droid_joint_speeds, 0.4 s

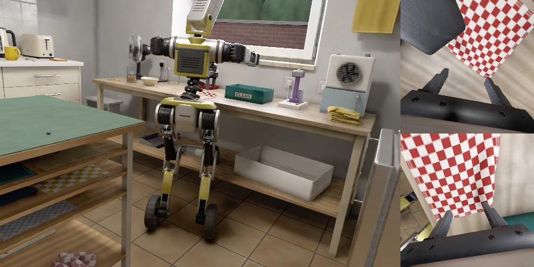R joints 83 22 -90 92 84 -88 4, 445 -47 846, 0 0 -100, 92 -39 0, 71. L joints 86 7 -80 52 -100 91 41, 582 50 896, 6 -2 -100, 6 100 -2, 84. Torso joints 346. Base. Camera -1658 -289 1121, 95 13 -28, 16 -98 8

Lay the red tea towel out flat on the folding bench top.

[-0.05, 0.00, -0.03, 0.08, -0.05, 0.04, 0.08, 0.35, 0.00, 0.00, 0.00, 0.00, 0.00, 0.00, 0.00, 0.24, 0.000, 0.000, 0.000, 0.000]
